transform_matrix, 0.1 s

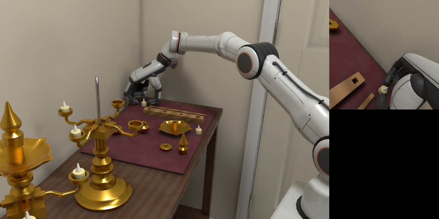R 836 -188 750, 0 0 -100, 82 57 0, 17, tips 24 40 154, 24 94 157, 8 61 105, -14 57 94, -31 55 84. Base. Camera -2 868 1345, 52 -75 -42, -82 -58 2
matrix: -0.567 0.824 0.003 0.836 0.824 0.567 0.003 -0.188 0.001 0.004 -1.000 0.750; gripper: 0.017; thumb: 0.024 0.040 0.154; index: 0.024 0.094 0.157; middle: 0.008 0.061 0.105; ring: -0.014 0.057 0.094; little: -0.031 0.055 0.084
base: 0.000 0.000 0.000

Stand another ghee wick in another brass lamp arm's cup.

matrix: -0.567 0.824 0.004 0.836 0.824 0.567 0.002 -0.188 0.000 0.004 -1.000 0.751; gripper: 0.013; thumb: 0.024 0.044 0.154; index: 0.024 0.088 0.156; ring: -0.014 0.057 0.093; little: -0.030 0.056 0.084
